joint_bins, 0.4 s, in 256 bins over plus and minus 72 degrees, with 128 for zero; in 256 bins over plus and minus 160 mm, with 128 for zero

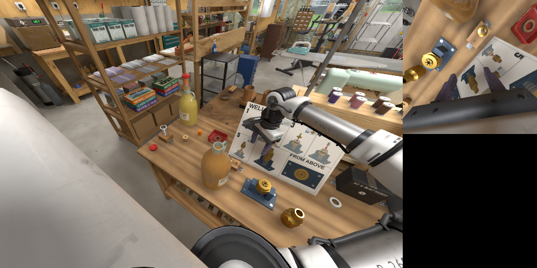R joints 52 105 -85 112 -73 89 -83, 685 50 174, -1 0 -100, 59 81 0, 62. Torso joints 596. Base. Camera 238 45 611, 60 40 -70, 56 -83 0

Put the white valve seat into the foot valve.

152 125 131 132 126 131 108 144 128 128 128 128
